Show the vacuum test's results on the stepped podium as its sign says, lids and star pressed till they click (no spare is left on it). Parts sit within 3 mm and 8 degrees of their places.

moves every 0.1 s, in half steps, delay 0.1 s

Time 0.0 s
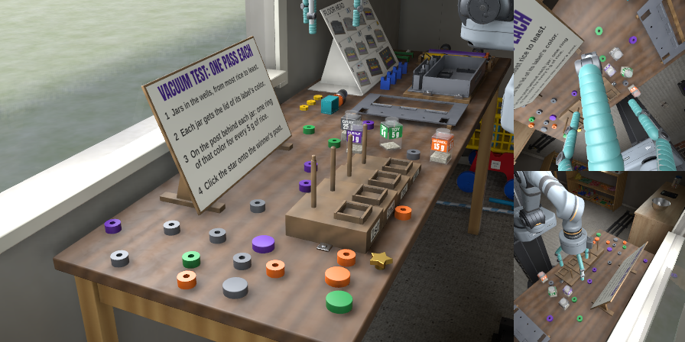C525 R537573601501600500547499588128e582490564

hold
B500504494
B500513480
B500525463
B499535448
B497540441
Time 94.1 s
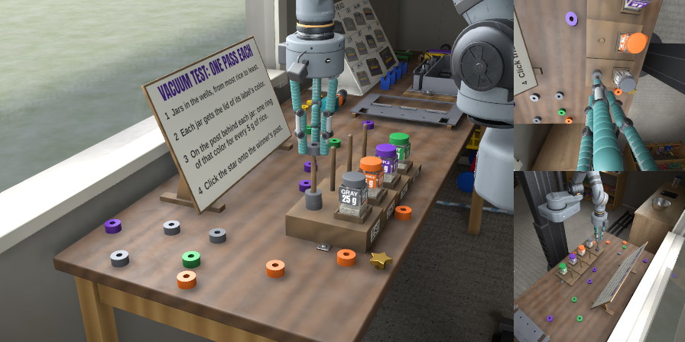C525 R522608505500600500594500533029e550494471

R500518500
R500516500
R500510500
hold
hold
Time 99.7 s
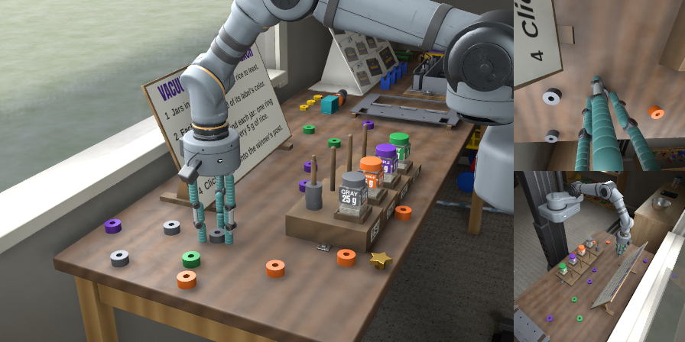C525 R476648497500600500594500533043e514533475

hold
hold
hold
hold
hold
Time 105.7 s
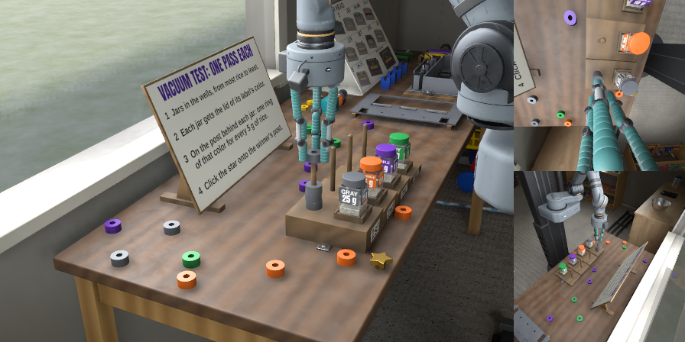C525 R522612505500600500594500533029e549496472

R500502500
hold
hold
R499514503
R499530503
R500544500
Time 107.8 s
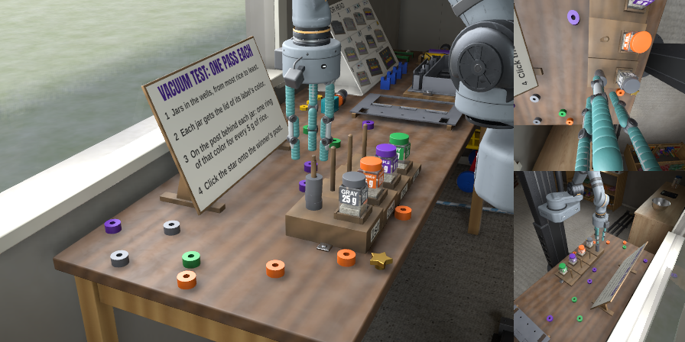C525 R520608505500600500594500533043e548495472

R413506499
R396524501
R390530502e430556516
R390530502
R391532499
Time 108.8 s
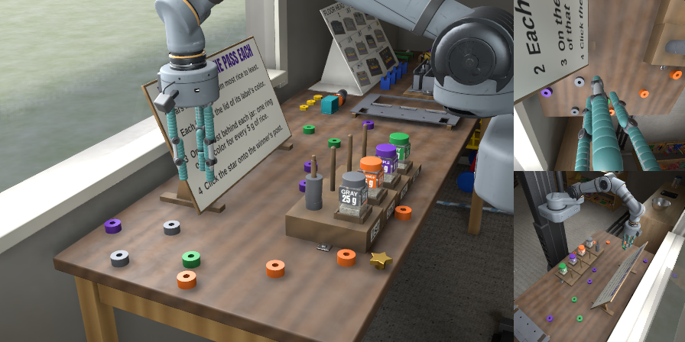C525 R466620505502600500594498533043e515521479

R434568501
R459588502
R479580501
R490556502
R496528502
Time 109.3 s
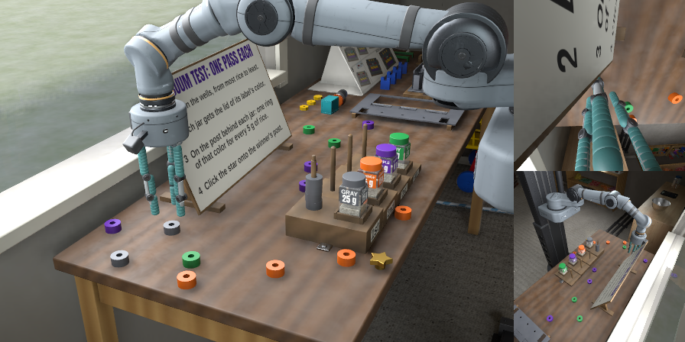C525 R453638505501600500594499533043e504543484

hold
hold
hold
R498510501
R501520502
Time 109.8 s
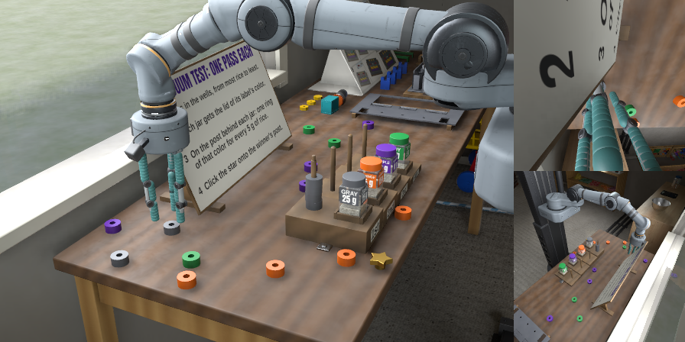C525 R453640506500600500594500533043e504545484

R501526502
R501526502
R500524500
R500520500
R498510501
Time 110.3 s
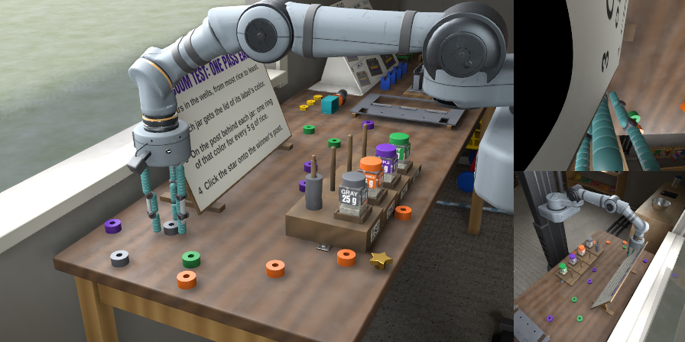C525 R453647506500600500594500533043e504550485

hold
hold
R500500500498500501480
hold
hold
hold
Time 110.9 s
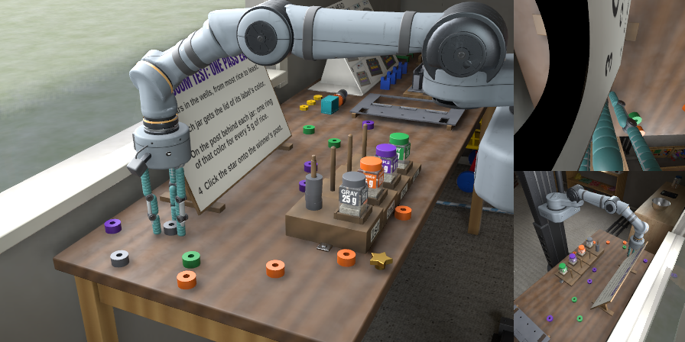C525 R453648506500600500594500533038e504551485

hold
hold
R500500500500500500493
hold
R500498500
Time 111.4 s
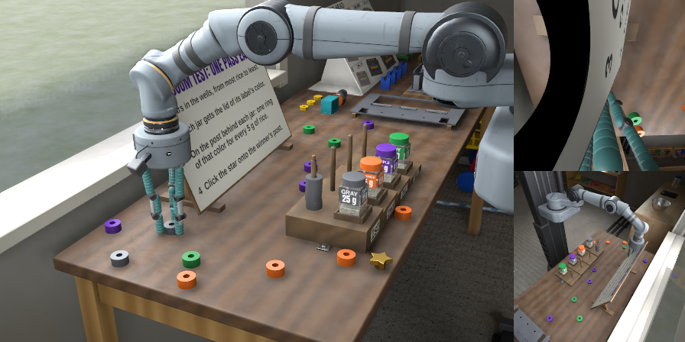C525 R453648506500600499594500533029e504551485

R500484500
R502462499
R504432500
R508410498e514438487
R520400499e520426486
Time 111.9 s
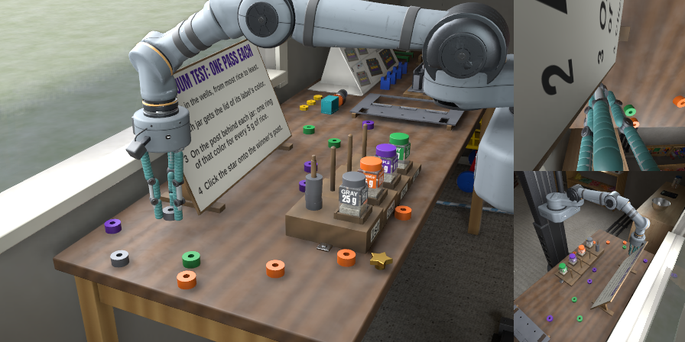C525 R453637506499600500594501533029e505544485

R535406499
R557430499
R579456498501500497500
R594468497
R600470497
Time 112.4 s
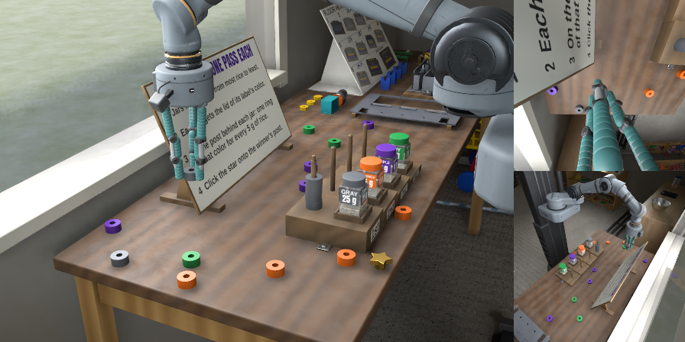C525 R467618506499600500594501533029e514522480

R604472499
R605472501
R606472498
R603472497
R604474499
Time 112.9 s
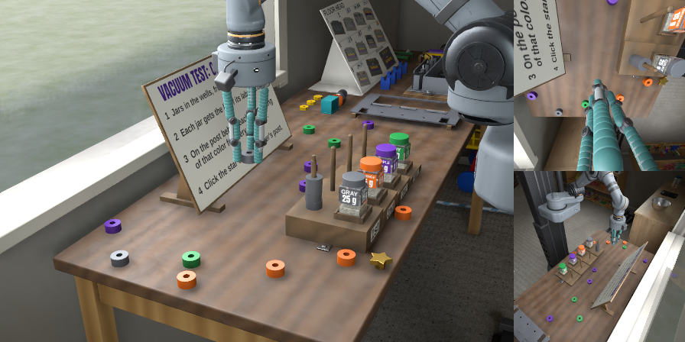C525 R495610506498600500594501533029e532504474

R604476499
R599480499
R587488501
R557500499
R527510501
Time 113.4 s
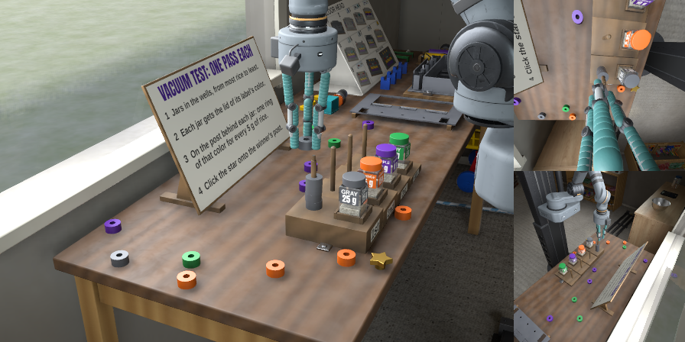C525 R520605505499600500594501533029e549493470

R509510500
R503506501
hold
hold
R498510501
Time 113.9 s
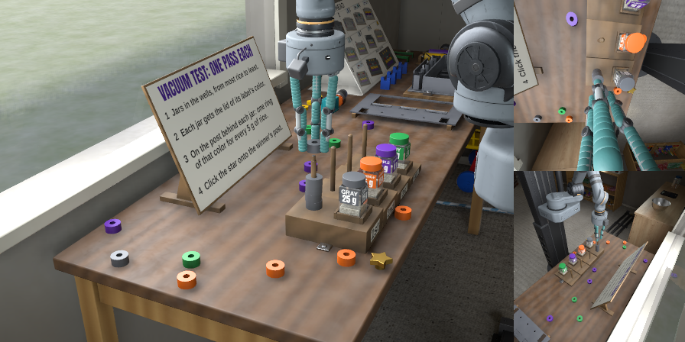C525 R522606505500600500594500533029e550493470

R498518501e496516502
R498522501e495514504
R501520502e495512507
R501518502
R500516500
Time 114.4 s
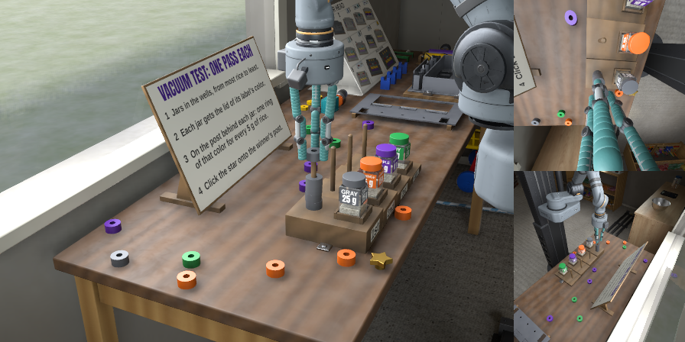C525 R522611506500600500594500533029e549496472

hold
hold
R499504498
R499498498
R499504498
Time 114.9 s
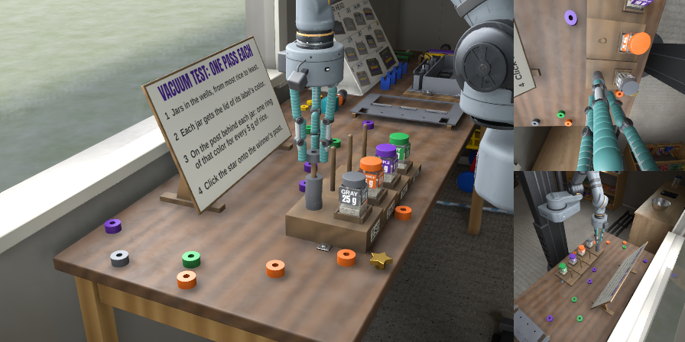C525 R522612506500600500594500533029e549496472

R499510498
R500510500
hold
hold
R500504500
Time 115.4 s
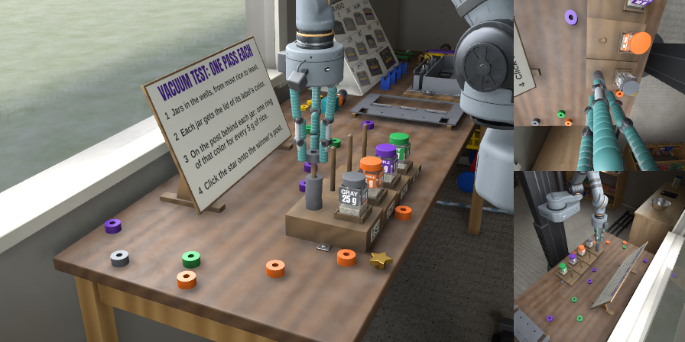C525 R522612505500600500594500533029e549496472

R498498501
R498504501
R498510501
R500510500
hold
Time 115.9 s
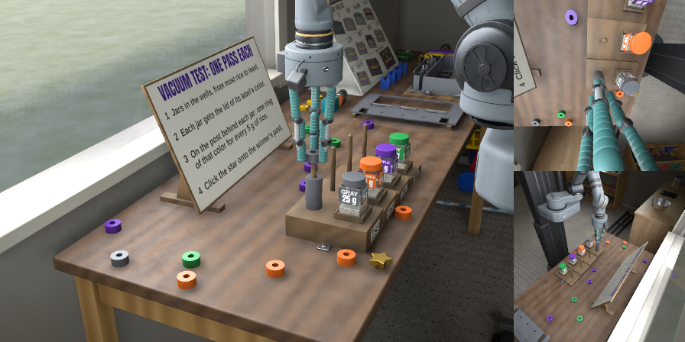C525 R522612506500600500594500533029e548497472

hold
R502504499
R504500498
R504504498
R502508499
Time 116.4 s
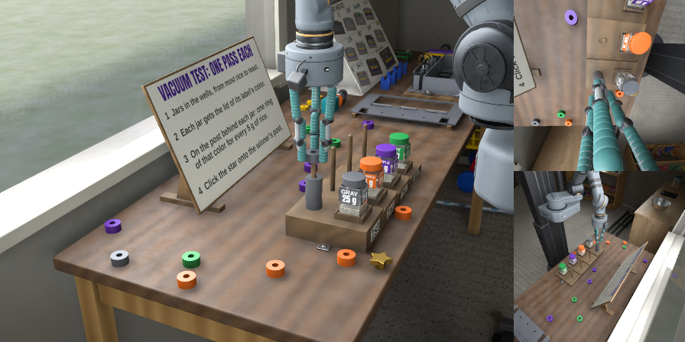C525 R522612505500600500594500533029e549496472

R502510499
hold
hold
R502504499
R501498497
R499502498
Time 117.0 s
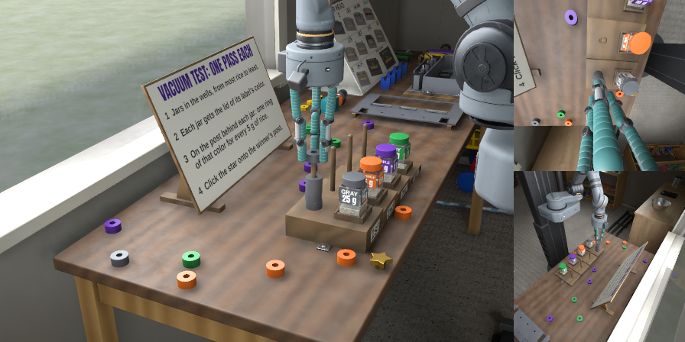C525 R522612505500600500594500533029e549496472

R500508500
R500508500
R500504500
hold
hold
R501520502
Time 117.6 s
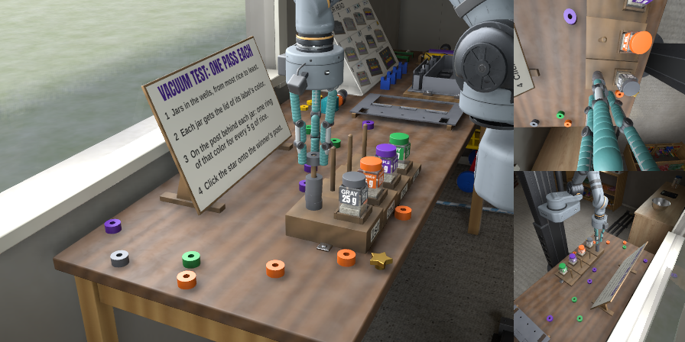C525 R522613505500600500594500533029e548497472

R501536502
R499536503
R501526502502500499514
R501514502
hold
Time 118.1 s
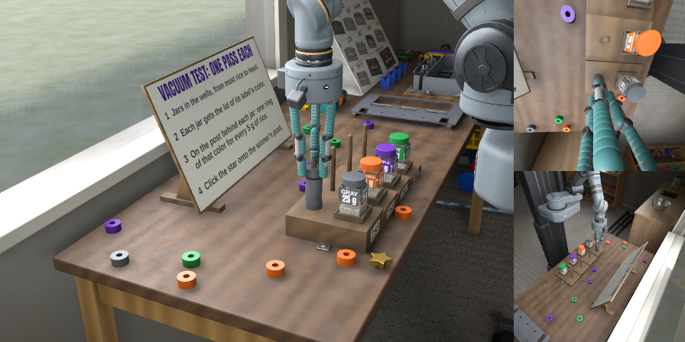C525 R522620505500600500594500533030e546500475

hold
R500496500
R499480498
R499458498498498501500
R503434492498486501500
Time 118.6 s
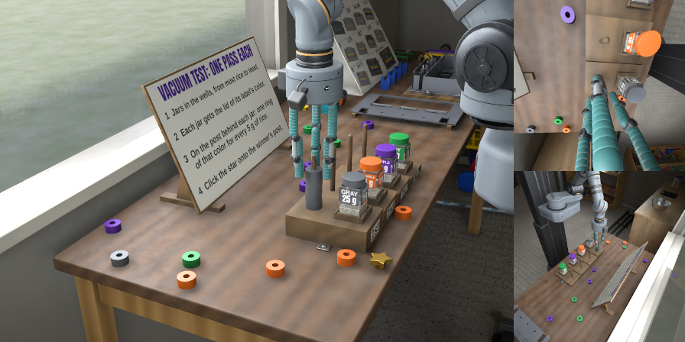C525 R522618506500600500594500533043e546500475

R506422484500476500500
R512444465500470500500
R520480448499468498500
R524520440499466498500
R524548438500462500500
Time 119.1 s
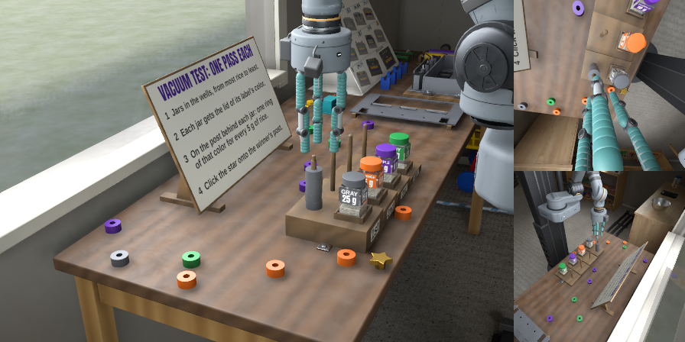C525 R525604499500600500585500552043e553491465

R523566440500462500500
R521568446499462498500
R520570448499462498500
R519572451500462500500
R519576456500462500500
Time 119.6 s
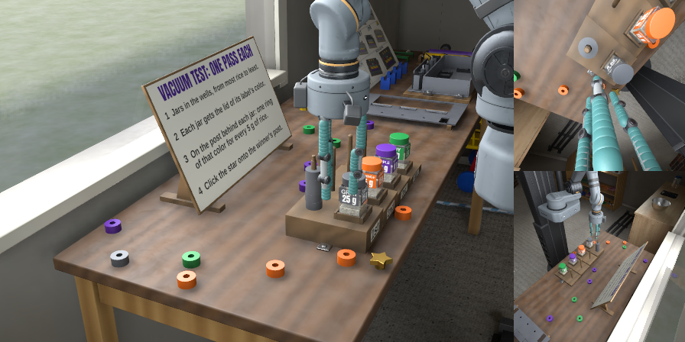C525 R530621483500600500561500579043e551495462

R515576462500464500500
R510566475500476500500
R505550487500488500500
R502526495
hold
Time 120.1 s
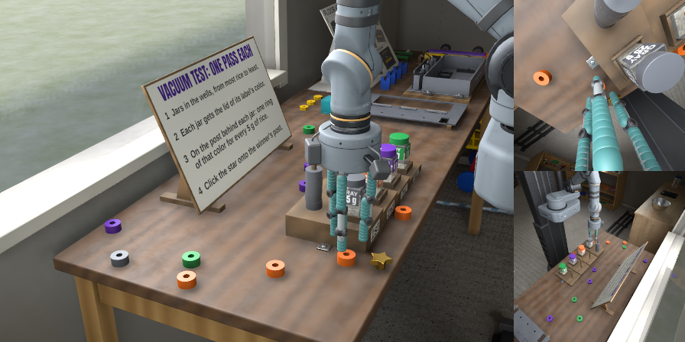C525 R534639475500600500539500592043e543507466

hold
R500508500500500500500
R500518500
R499524498
R498526501
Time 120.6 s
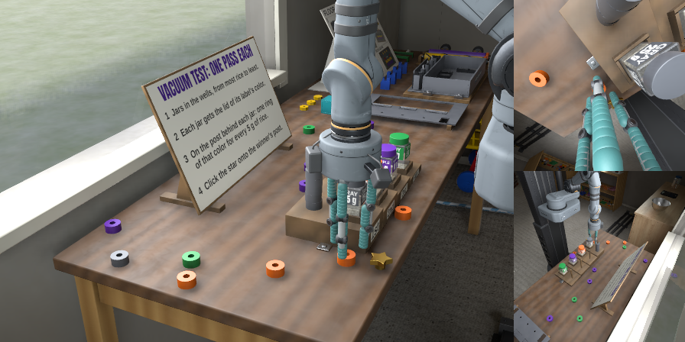C525 R534642474500600500538500592043e542510467

R500524500
R500520500
R500510500
hold
hold
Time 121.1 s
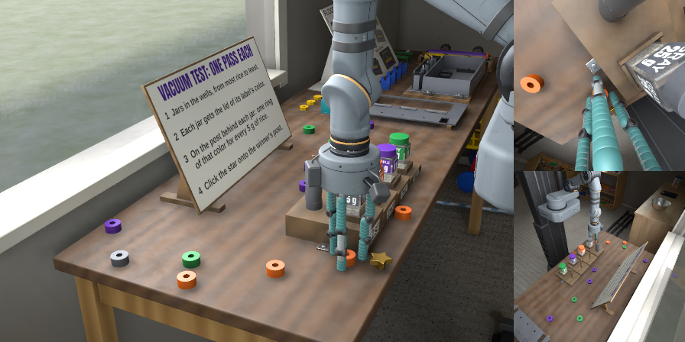C525 R534648474500600500538500592043e541515468

R500500500500500500480
hold
hold
hold
hold
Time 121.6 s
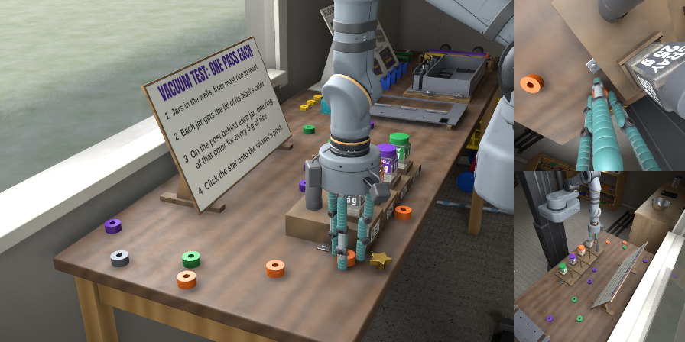C525 R534648474500600500538500592031e541515468

hold
hold
R500500500500500500493
R500498500500500500504
R500484500
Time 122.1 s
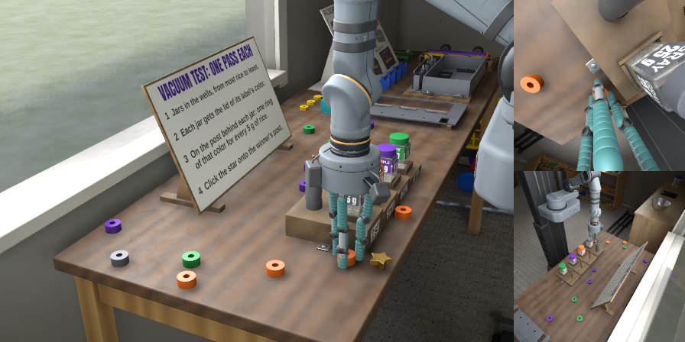C525 R534648474500600500538500592029e541515468

R500464500
R501438502500504500500
R500416504500508500500e555434454
R500404513500512500500
R501400521500514500500
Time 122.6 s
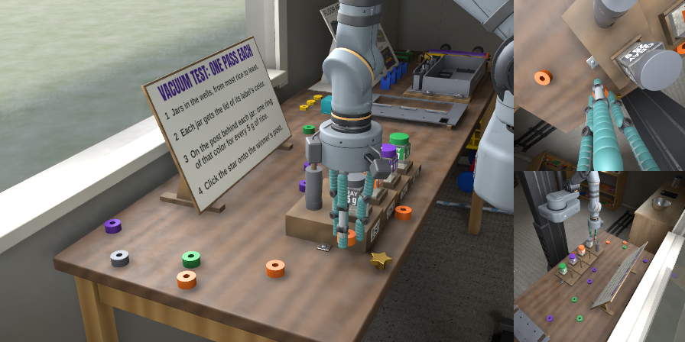C525 R534635475499600500541500591029e548504462

R499408540499516498500
R498420556499518498500
R498436574499518498500
R500452589499518498500
R498472598498518501500
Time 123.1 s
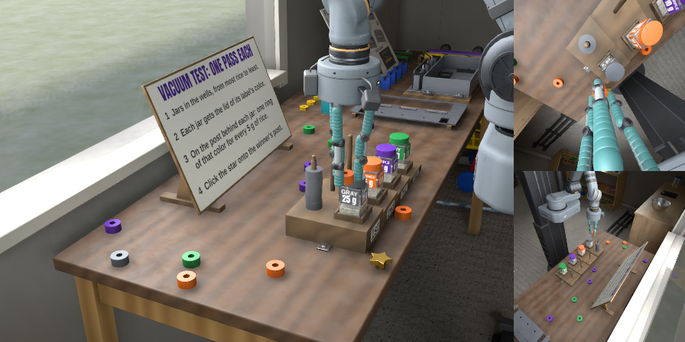C525 R534612487500600500554500584029e558491458

R499486605500518500500
R499496605500516500500
R498500603501516502500
R499506596503514501500
R499512587503512501500
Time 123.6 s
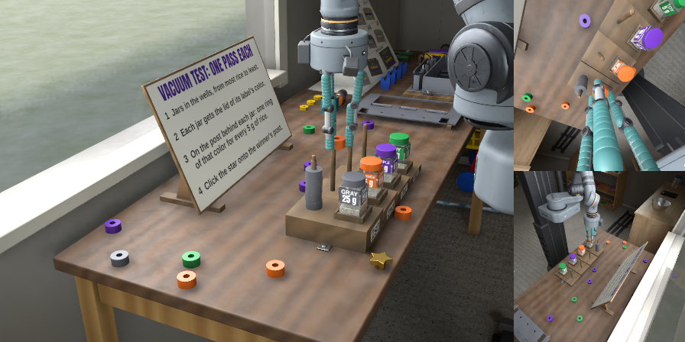C525 R533608514500600499567501574029e555494476

R501516557
R499518527
R499512507
R500504500502502499500
hold
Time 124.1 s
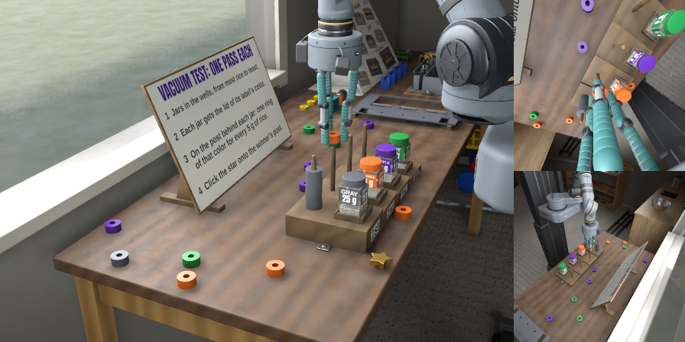C525 R533611527500600500571500570029e553499486

R500500500500500500500
hold
hold
R502508499
R503516501
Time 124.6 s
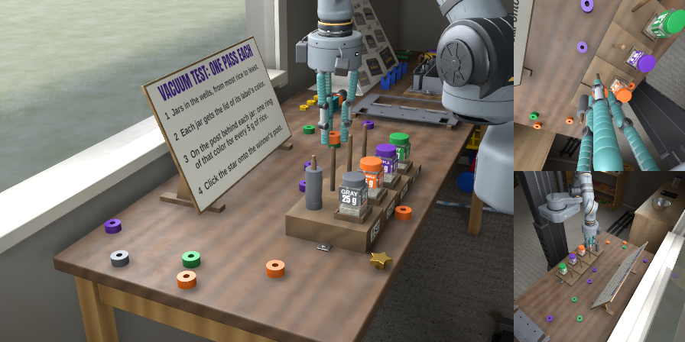C525 R533612527500600500571500570029e553499486

R503522501
R502524499
R500536500
R500554500
R501568502
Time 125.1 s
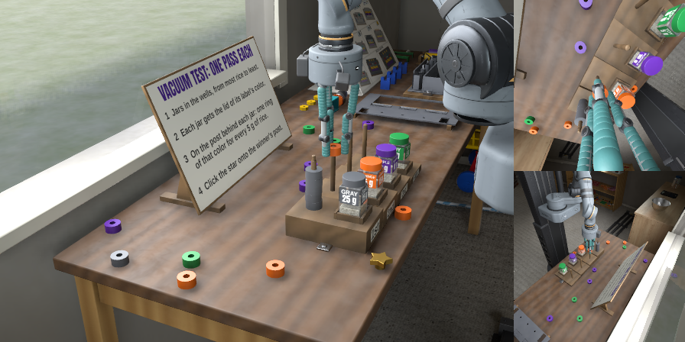C525 R534620527500600500571500570029e552502489

R500574500
R500568500
R499558503
R499538503
R501520502
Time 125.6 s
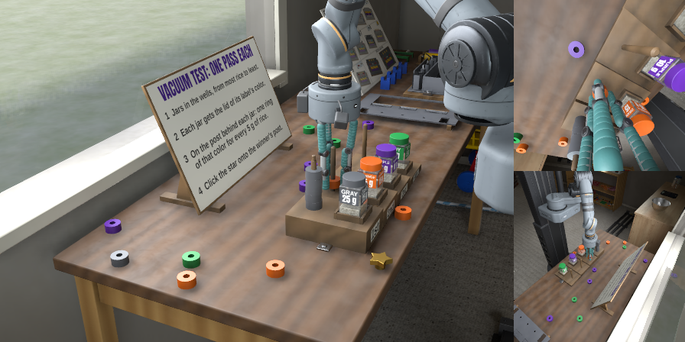C525 R534637527500600500571500570029e548513497

hold
hold
hold
R501500502500500500514
hold
hold
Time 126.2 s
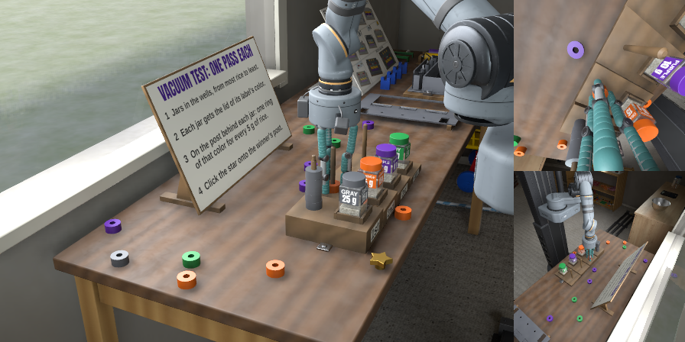C525 R534639527500600500571500570030e548515498

R499500498
R499500498
hold
R500490500
R500474500
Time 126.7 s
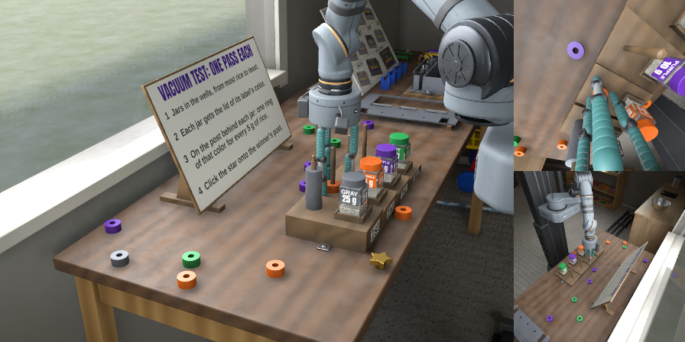C525 R534639527500600500571500570043e548515498

R499448498500502500500
R499418498500504500500
R498400496500506500500
R496394491497510499500e520448444
R492398484497512499500
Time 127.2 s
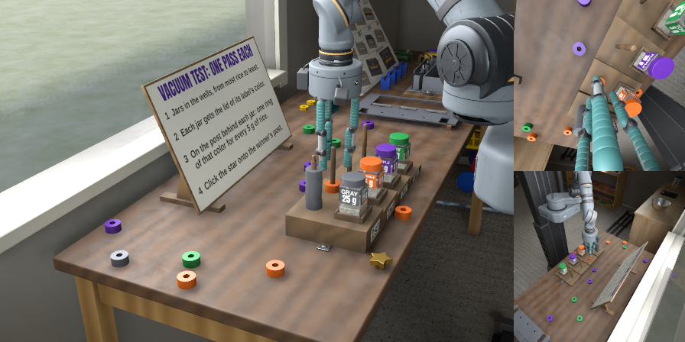C525 R534622527499600501573500568043e551504491

R488408475500512500500
R480436463500512500500
R470472446497510499500
R461500428497510499500
R457512414499512498500
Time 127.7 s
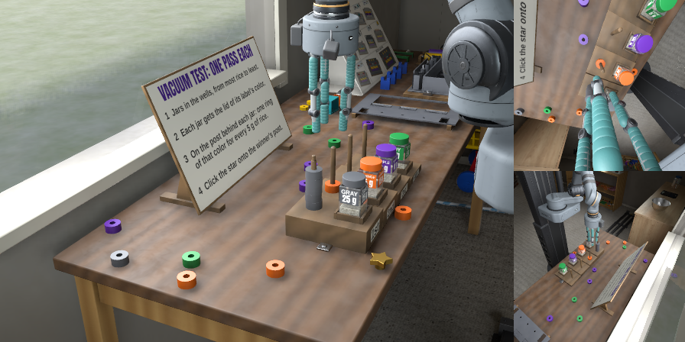C525 R529602519499600500580500560043e554494476

R453512407500512500500
R450512404500512500500
R451518406500514500500
R451526406498514501500
R452534410498512501500
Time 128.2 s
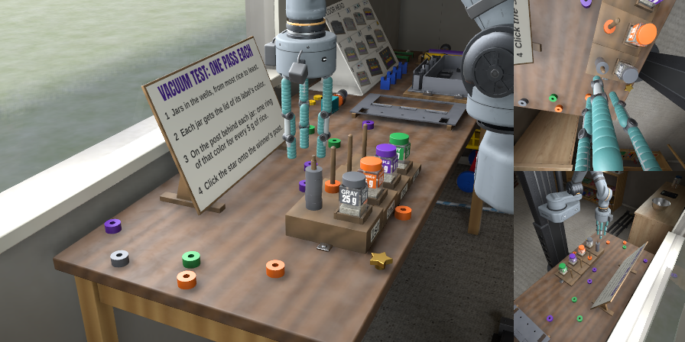C525 R516606494500600501587499550043e549494462

R456546417498512501500e469528464
R460562426498514501500e464540471
R467576436500514500500e461548474
R475588452501512502500e458554487
R483596468499512503500e460562499
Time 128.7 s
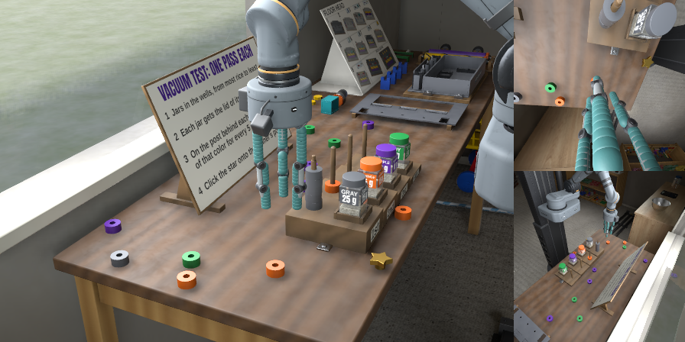C525 R505620472501600500592499539043e540503453

R490588483499508503500e467560505
R495562494e476542509
R500536500501502502500
R499514503
hold
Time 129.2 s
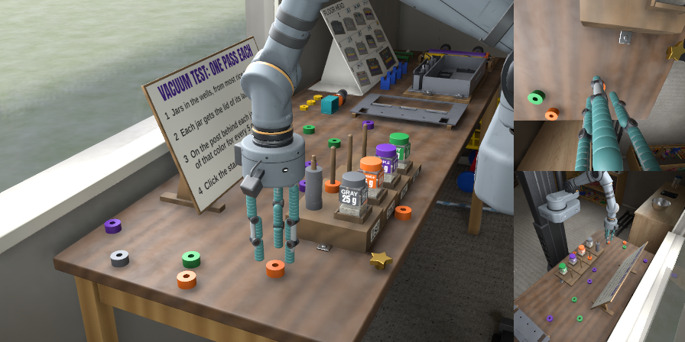C525 R503640467500600500594500533043e531516453

hold
hold
R500510500
R500520500
R500524500
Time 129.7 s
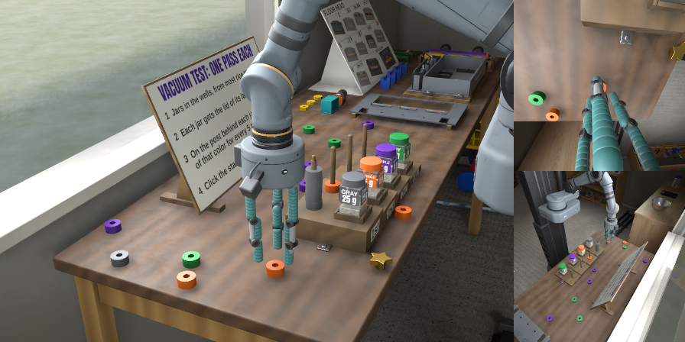C525 R503641468500600500594500533043e531516454

R500526500
R500524500
R500518500
R498510501
hold
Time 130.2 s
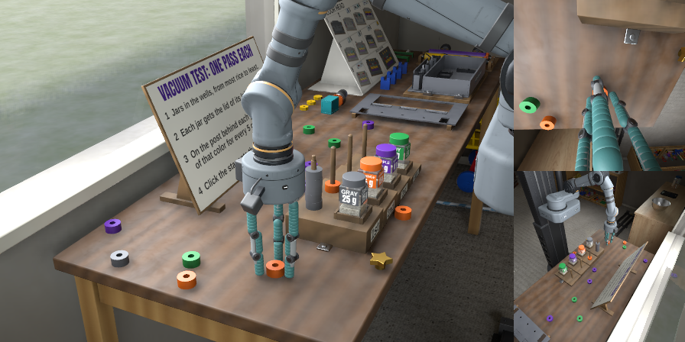C525 R503647468500600500594500533043e528521455

hold
R502500499500500500480
hold
hold
hold
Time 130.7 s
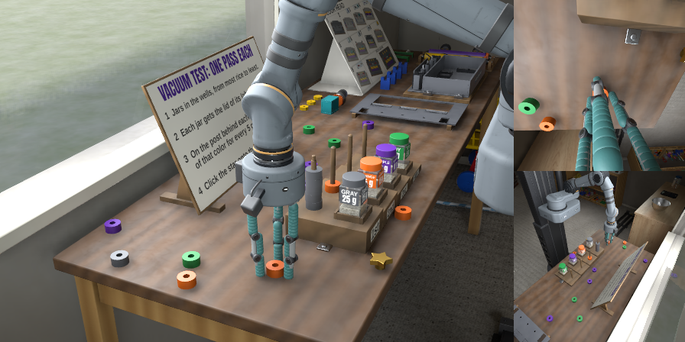C525 R503648467500600500594500533037e528521455

hold
hold
R500500500500500500493
hold
R500496500
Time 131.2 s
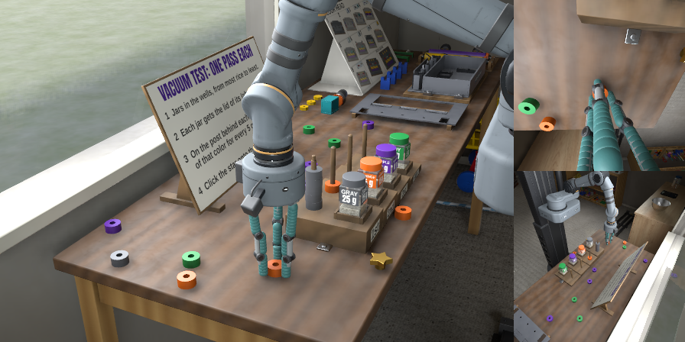C525 R503648467500600500594500533029e528521455

R500482500
R500464500
R502436504
R504412509
R509400518
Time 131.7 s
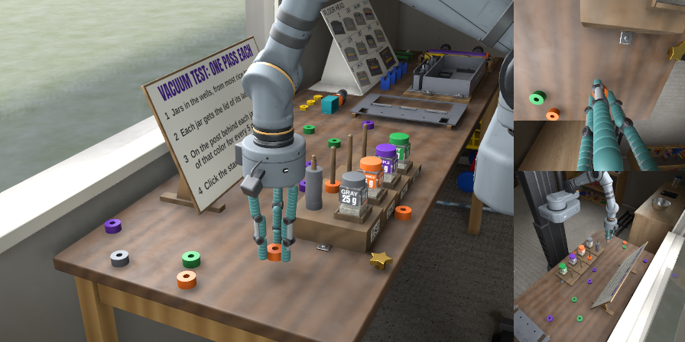C525 R503637468499600500594501533029e531515454

R515400526
R522408541
R530418554
R536432567
R540448579
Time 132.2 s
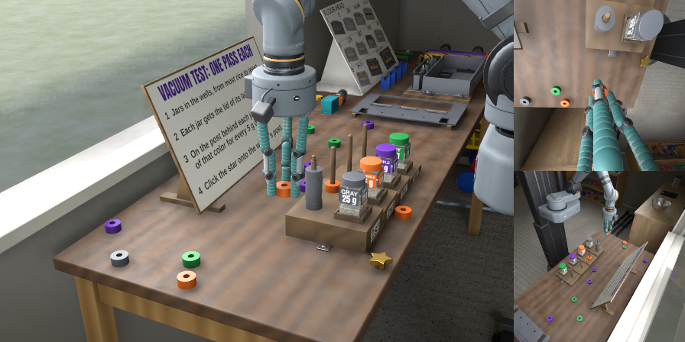C525 R508612478499600500594501533029e544498454

R544466588
R547478593e522496545
R547488595e519502549
R548496592e512508554
R549502594
